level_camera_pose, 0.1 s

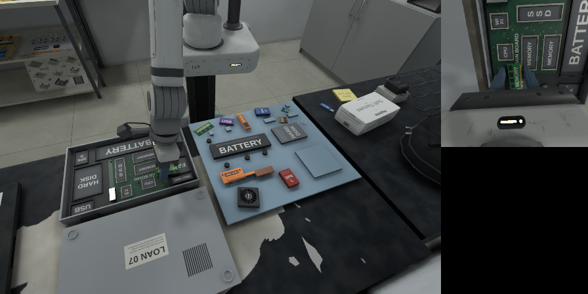R -145 502 344, -20 97 -10, -40 1 92, 40. Base. Camera 536, 3 76 65, 100 -3 0
R464625336480597490460501592040 B500500500

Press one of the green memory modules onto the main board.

R464626336
